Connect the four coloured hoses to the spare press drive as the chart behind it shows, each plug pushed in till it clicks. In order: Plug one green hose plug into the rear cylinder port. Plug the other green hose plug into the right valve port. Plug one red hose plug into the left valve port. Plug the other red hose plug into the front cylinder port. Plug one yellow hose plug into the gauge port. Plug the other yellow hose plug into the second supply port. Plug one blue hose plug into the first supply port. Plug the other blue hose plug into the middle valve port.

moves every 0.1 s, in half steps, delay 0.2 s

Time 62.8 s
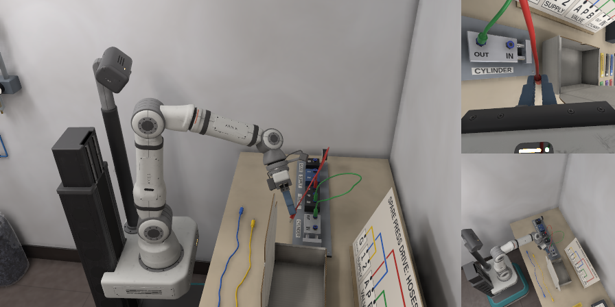C533 R541716502532575442485443419010e433645530

R532504514536512460500
R528504514535512464500
R529508508534510472500
R532516502531508478500
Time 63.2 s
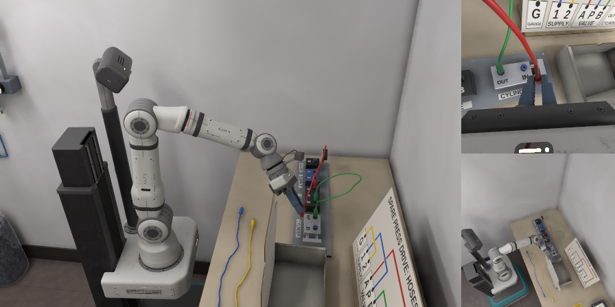C533 R548717505552574457464473411010e429644530

R535522495524506485500
R534526490515504490500
R525518491509502495500
R511510495
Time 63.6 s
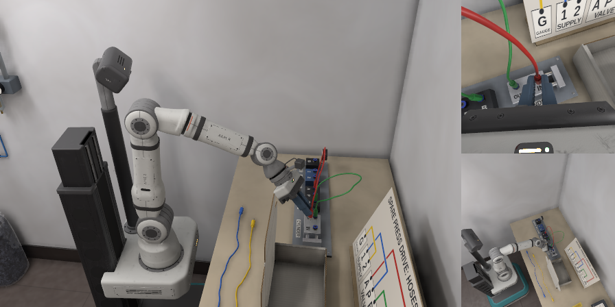C533 R555720505560574469456498410010e434645529

hold
hold
hold
hold
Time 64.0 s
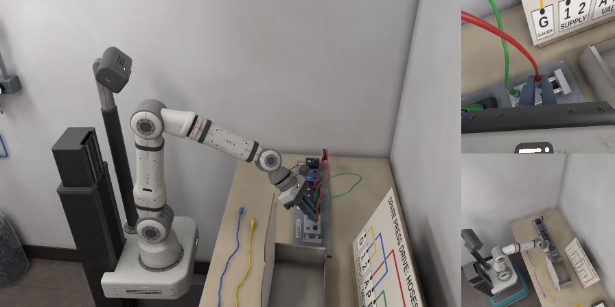C533 R557722504561573470456501410010e435645529

hold
R500506498498500500500
R498512498
R498516500498500500500
